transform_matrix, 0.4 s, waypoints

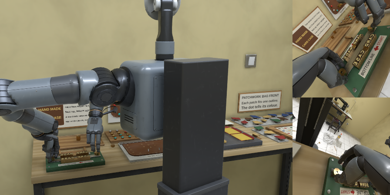R 443 81 65, -2 2 -100, -82 58 3, 32, tips 17 22 124, 26 71 125, 6 71 125, -13 40 66. L 496 274 43, 2 -1 -100, -76 65 -2, 27, tips 17 -25 124, 25 -69 125, 6 -68 124, -13 -40 66. Base. Camera -795 635 578, 82 -54 -21, -55 -83 0
right matrix: -0.576 -0.817 -0.021 0.443 -0.818 0.575 0.023 0.081 -0.007 0.031 -1.000 0.065; gripper: 0.032; thumb: 0.017 0.022 0.124; index: 0.026 0.071 0.125; middle: 0.006 0.071 0.125; ring: -0.013 0.040 0.066
left matrix: -0.654 -0.756 0.018 0.496 -0.756 0.654 -0.010 0.274 -0.004 -0.020 -1.000 0.043; gripper: 0.027; thumb: 0.017 -0.025 0.124; index: 0.025 -0.069 0.125; middle: 0.006 -0.068 0.124; ring: -0.013 -0.040 0.066
base: 0.000 0.000 0.000

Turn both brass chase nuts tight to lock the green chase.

right matrix: -0.573 -0.819 -0.020 0.443 -0.819 0.573 0.020 0.082 -0.005 0.028 -1.000 0.052; middle: 0.006 0.070 0.125; ring: -0.013 0.041 0.066
left matrix: -0.143 -0.989 0.028 0.498 -0.990 0.143 -0.002 0.274 -0.002 -0.028 -1.000 0.042; thumb: 0.017 -0.024 0.124; index: 0.025 -0.068 0.125; ring: -0.013 -0.041 0.066
